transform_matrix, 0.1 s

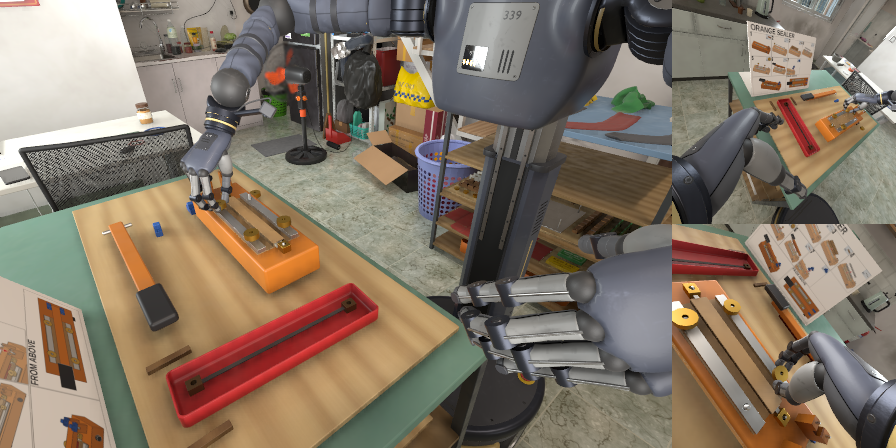R 562 -273 97, 0 -1 -100, 92 39 0, 19, tips 13 29 124, 24 62 125, 6 63 125, -10 42 57, -22 41 51. L 517 297 255, -36 -74 -57, -93 31 18, 96, tips 15 12 123, 21 -106 124, 4 -106 125, -13 -107 122, -28 -104 102. Base. Camera 766 371 441, -51 -67 -54, -78 63 -3
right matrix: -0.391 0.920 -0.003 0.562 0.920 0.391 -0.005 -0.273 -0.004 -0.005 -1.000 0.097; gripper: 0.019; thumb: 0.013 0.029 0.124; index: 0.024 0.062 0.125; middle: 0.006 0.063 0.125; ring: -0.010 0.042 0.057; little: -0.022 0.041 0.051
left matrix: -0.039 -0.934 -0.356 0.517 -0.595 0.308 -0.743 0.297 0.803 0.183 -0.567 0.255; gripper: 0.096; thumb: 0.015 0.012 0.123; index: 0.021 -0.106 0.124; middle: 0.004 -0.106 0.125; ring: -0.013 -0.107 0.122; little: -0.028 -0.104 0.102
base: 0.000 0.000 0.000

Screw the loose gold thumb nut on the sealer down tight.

right matrix: -0.065 0.998 -0.004 0.562 0.998 0.065 -0.004 -0.273 -0.004 -0.005 -1.000 0.097; gripper: 0.004; thumb: 0.016 0.040 0.121; index: 0.023 0.056 0.123; middle: 0.006 0.058 0.123; ring: -0.010 0.042 0.056; little: -0.021 0.041 0.051
left matrix: -0.040 -0.934 -0.356 0.517 -0.595 0.309 -0.742 0.297 0.803 0.182 -0.568 0.255
